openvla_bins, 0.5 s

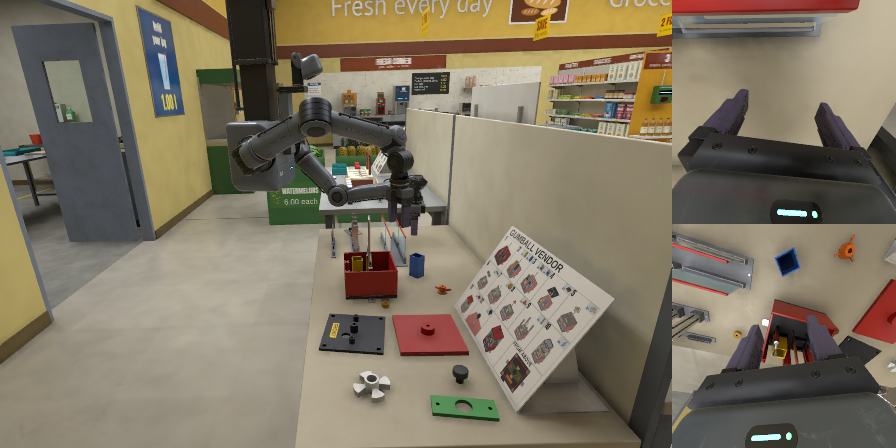R 218 -10 1309, 3 95 31, 45 27 -85, 62. L 356 22 1713, 3 95 32, 19 -32 93, 94. Base. Camera 631, -3 -95 -32

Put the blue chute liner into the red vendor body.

181 184 157 127 88 116 168 128 128 128 128 128 128 255 128 128 128
